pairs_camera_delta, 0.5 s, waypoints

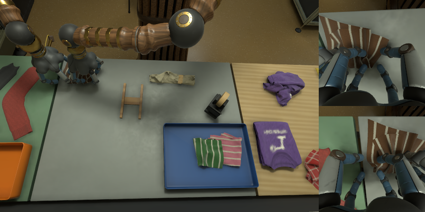R -492 -156 869, 2 37 93, 70 66 -27, 61, tips 0 -45 176, 34 0 178, 0 35 178, -45 -1 177. L -365 -154 879, -16 36 92, 70 -61 36, 62, tips 0 47 176, 36 0 178, 0 -35 178, -37 0 178. Base. Camera 800, 7 -37 -93

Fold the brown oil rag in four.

R: position x=-4 y=-2 z=+0 rotation rx=-0.2 ry=-3.2 rz=+1.2 grip=-1 thumb thumb_x=+0 thumb_y=+4 thumb_z=+2 index index_x=+5 index_y=+0 index_z=+1 middle middle_x=+0 middle_y=+3 middle_z=+1 ring ring_x=+5 ring_y=+1 ring_z=+2 | L: position x=+5 y=+0 z=+1 rotation rx=-0.2 ry=+2.8 rz=-1.1 grip=-19 thumb thumb_x=+0 thumb_y=-7 thumb_z=+3 index index_x=+5 index_y=+0 index_z=+1 middle middle_x=+0 middle_y=-7 middle_z=+2 ring ring_x=-2 ring_y=+0 ring_z=+2 | base forward=+0 left=+0 turn_left=+0.0
